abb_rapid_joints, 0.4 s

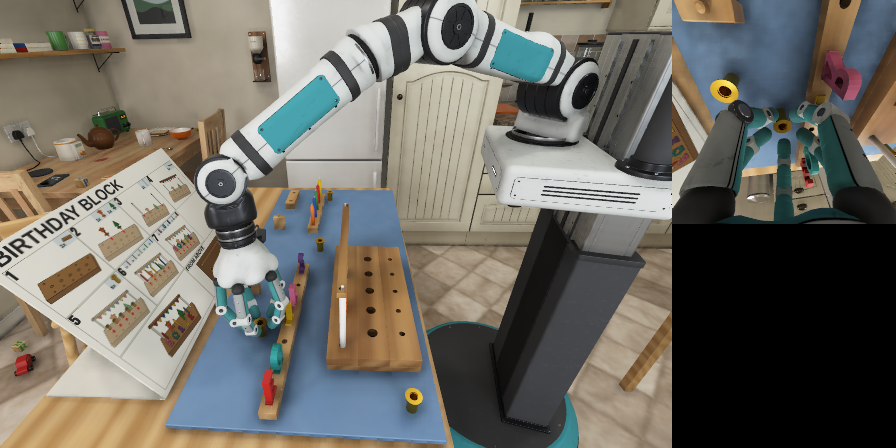R joints -40 65 57 14 60 -107, 556 486 50, -16 13 -98, -74 64 21, 33, tips 0 -24 146, 23 -8 147, 14 20 147, -14 20 147, -23 -8 147. Torso joints 766. Base. Camera 311 825 473, 25 -83 -51, -96 -27 -2
MoveAbsJ [-40.0,65.4,57.4,13.8,59.9,-106.5], vmax, fine, tool0;
g_MoveTo 32.8;
Set_thumb [0.0,-24.3,146.5];
Set_index [23.0,-7.5,146.7];
Set_middle [14.2,19.8,146.7];
Set_ring [-14.3,19.9,146.6];
Set_little [-23.1,-7.7,146.7];
Set_torso [765.6];
Set_base [0.0,0.0,0.0];

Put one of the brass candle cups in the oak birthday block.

MoveAbsJ [-40.1,67.0,56.7,13.9,59.0,-106.7], vmax, fine, tool0;
g_MoveTo 33.2;
Set_thumb [0.0,-24.4,145.8];
Set_index [23.4,-7.7,146.8];
Set_middle [14.4,20.2,146.8];
Set_ring [-14.4,20.2,146.8];
Set_little [-23.4,-8.0,146.8];
